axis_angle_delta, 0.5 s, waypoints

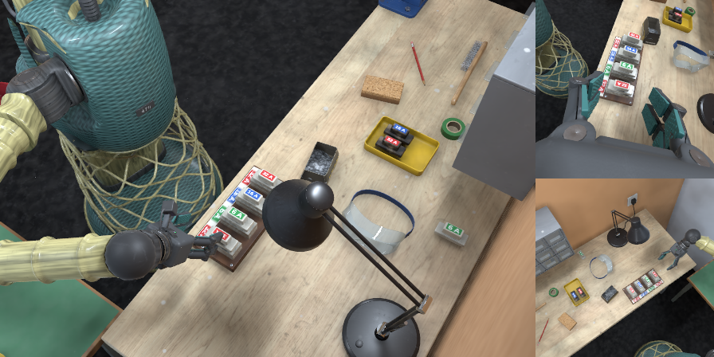R 707 -172 1068, -16 65 -75, 97 25 0, 74. Camera 1233 -402 2148, -41 34 -85, 66 75 -3

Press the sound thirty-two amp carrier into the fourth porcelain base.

done
